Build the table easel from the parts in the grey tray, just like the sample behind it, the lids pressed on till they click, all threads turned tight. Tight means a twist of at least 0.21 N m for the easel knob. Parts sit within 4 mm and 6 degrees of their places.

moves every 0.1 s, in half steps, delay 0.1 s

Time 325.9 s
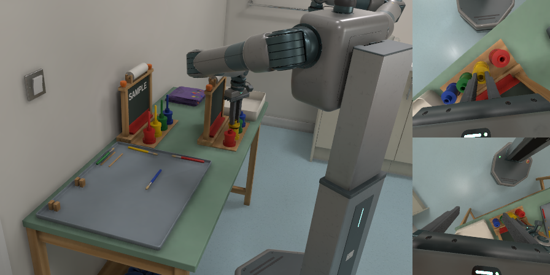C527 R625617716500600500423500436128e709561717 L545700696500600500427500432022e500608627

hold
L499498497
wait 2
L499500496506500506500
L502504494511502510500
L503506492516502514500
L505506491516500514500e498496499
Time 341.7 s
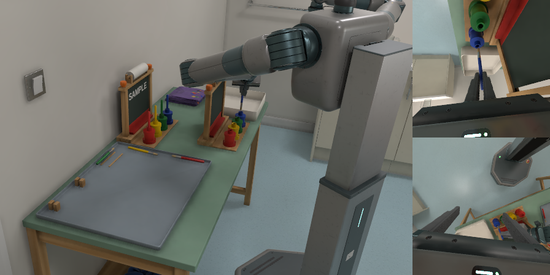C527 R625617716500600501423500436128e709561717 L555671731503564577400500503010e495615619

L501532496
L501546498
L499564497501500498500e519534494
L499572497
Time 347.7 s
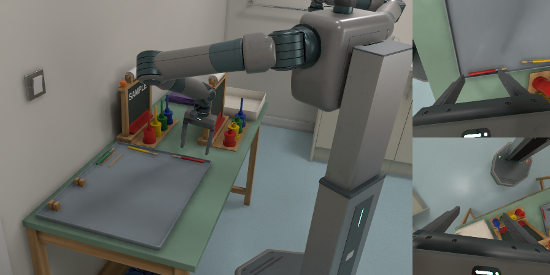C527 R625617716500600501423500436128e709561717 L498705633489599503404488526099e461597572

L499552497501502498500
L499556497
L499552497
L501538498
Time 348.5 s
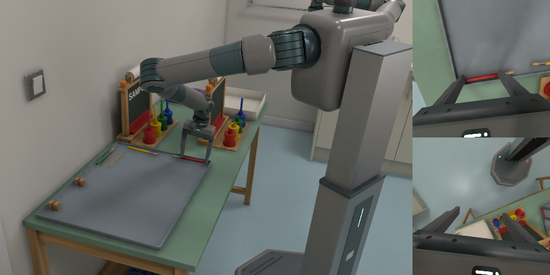C527 R625617716500600501423500436128e709561717 L498718633490599503404489527099e463603574

L496498501
L489498502
L485498501500502500500
L485498499
L488498498500504500500
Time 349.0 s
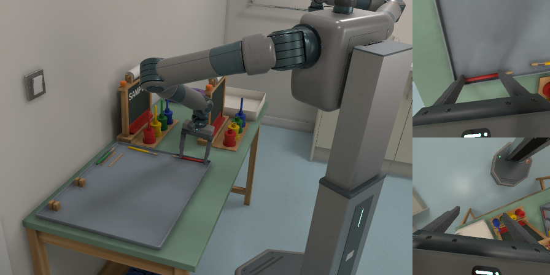C527 R625617716500600501423500436128e709561717 L497718633490599503404489527099e463603574

L488498498
L488498498500504500500
L488500498500504500500
L488500498500504500500
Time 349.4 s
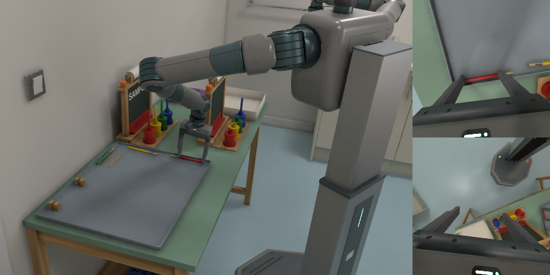C527 R625617716500600501423500436128e709561717 L494718633490599503405489529099e463602573

L488498498500504500500
L488498498
L488498498502504501500
hold
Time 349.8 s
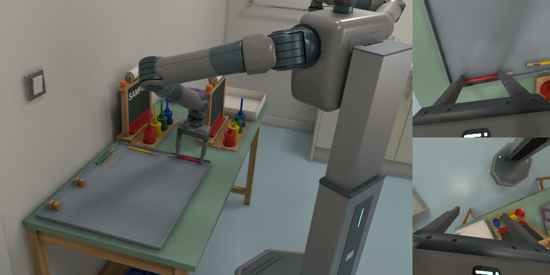C527 R625617716500600501423500436128e709561717 L492718633490599503406489531099e462602572

hold
hold
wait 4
L506498496
L511498493500496500500
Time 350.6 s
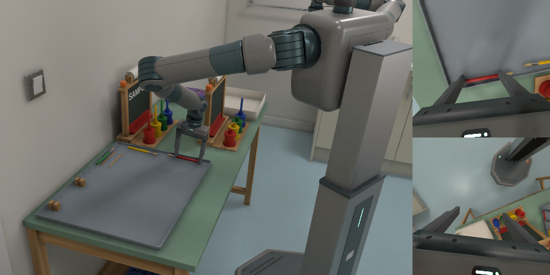C527 R625617716500600501423500436128e709561717 L491718633490599504406489532099e462601572

L512498491500486500500
L508498490500476500500e504506506
L502500490500466500500
L500500489497464501500
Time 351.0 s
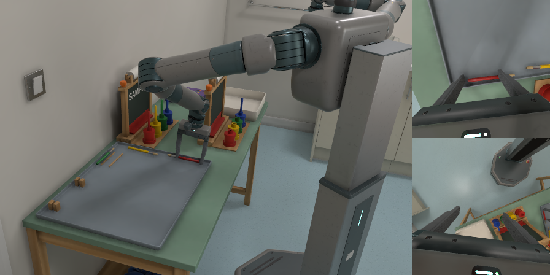C527 R625617716500600501423500436128e709561717 L493718632489599503404489524099e462602571

L499500491497466501500
L498498493500472500500
L495498496500482500500
L489498500
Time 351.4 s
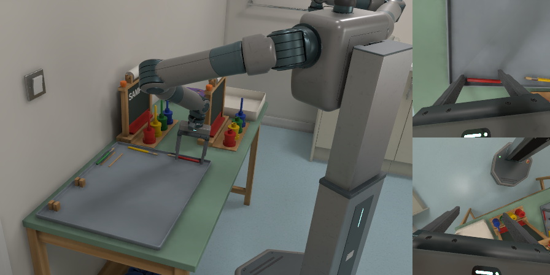C527 R625617716500600500423500436128e710561717 L493718631489599500401489505099e463604571

L487498502500500500500
L487498502500504500500
L487498500500506500500
L489500500500506500500
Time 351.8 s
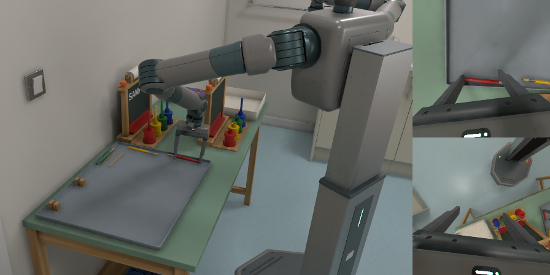C527 R625617716500600501423500436128e710561717 L491718632489599500401489505099e463603571

L487500500502508501500
L489498500
L487498500500506500500
L489498500500506500500
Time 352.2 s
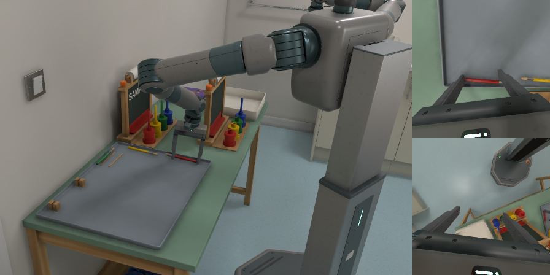C527 R625617716500600501423500436128e710561717 L489718632489599501401489508099e462603570

L489498500500506500500
L489498500500506500500
L489498500500506500500
L489500500
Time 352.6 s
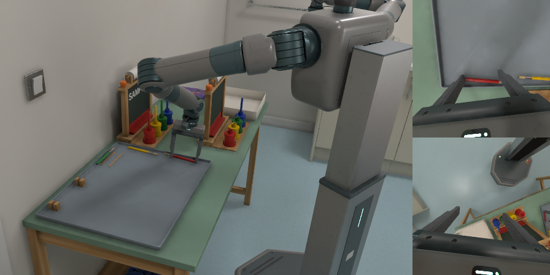C527 R625617716500600501423500436128e710561717 L487718632489599501401489512099e462602570

L490500498500504500500
L488498498
L488498498
L487498500502502501500
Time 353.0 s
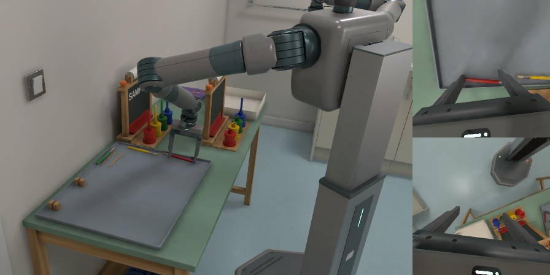C527 R625617716500600501423500436128e710561717 L485718632489599501402489514099e462602570

L489498500502504501500
L489498500
L489498500500504500500
L487500500
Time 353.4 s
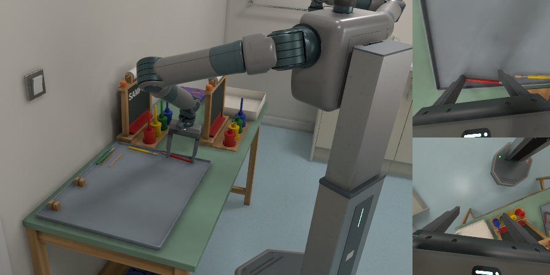C527 R625617716500600501423500436128e710561717 L483718633489599502402489516099e461601569

L487498500
L488498498500502500500
L487498500
L489498500500504500500
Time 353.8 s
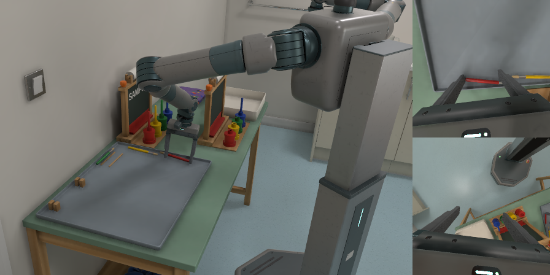C527 R625617716500600501423500436128e710561717 L481718633489599502402489517099e461601569

hold
hold
hold
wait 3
L501484498
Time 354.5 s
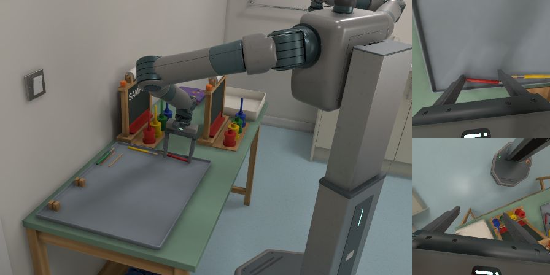C527 R625617716500600501423500436128e710561717 L480718633489599502402489518099e461600568

L501466498501506503500e493476502
L503452499501526509500
L507450498501550515500
L511458498500572523500
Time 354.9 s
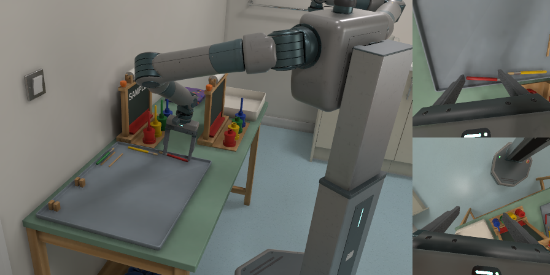C527 R625617716500600501423500436128e710561717 L480713633486599503404486526099e460597568

L513468498498586529460
L515476499494592534460
L516478502491592537460e504498523
L515478501486590538460e507514515
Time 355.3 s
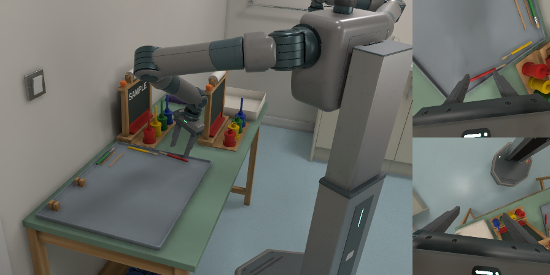C527 R625617716500600501423500436128e709561717 L482707633473596511432473568060e459593570

L515480499483588541460e508522513
L515480499481588542500e509528510
L515478499479586546500e512536509
L515478499475584546500e513542505
